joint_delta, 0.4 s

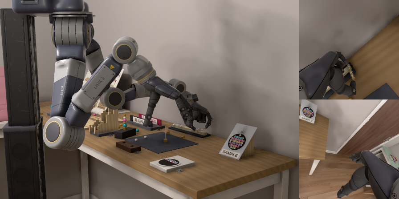R joints 95 24 -56 129 41 -103 -12, 348 -349 252, 0 0 -100, 100 0 0, 96, tips 15 -12 123, 21 106 124, 4 106 125, -13 107 122, -28 104 102. L joints 9 28 7 64 -9 -53 8, 605 344 47, 2 1 -100, -92 -38 -3, 36, tips 15 -12 114, 15 -82 115, 6 -44 67, -9 -40 60, -21 -40 54. Torso joints 732. Base. Camera 182 -1493 528, 10 98 -18, 99 -11 -2

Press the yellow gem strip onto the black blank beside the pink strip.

R499500500499500501500500 L477407465642611445357485t501494499i501505499m500500497r500499498l500499497 B500500500
